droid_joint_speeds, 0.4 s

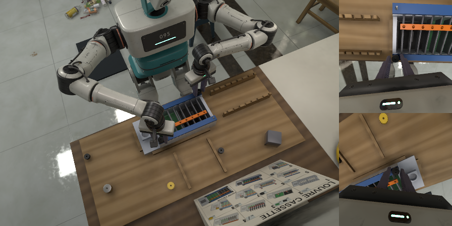R joints 118 33 -118 89 -66 80 82, 504 -185 97, 0 0 -100, -55 -83 0, 34. L joints 94 27 -80 116 98 -99 -81, 356 70 97, 0 0 -100, 17 -99 0, 34. Torso joints 298. Base. Camera 842 -220 1006, -43 12 -89, 39 92 -7

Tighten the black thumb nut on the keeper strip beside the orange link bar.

[-0.14, 0.06, 0.21, 0.00, -0.14, 0.12, -2.09, 0.73, 0.10, 0.01, -0.11, 0.00, 0.04, 0.10, 2.12, 0.74, 0.002, 0.000, 0.000, 0.000]
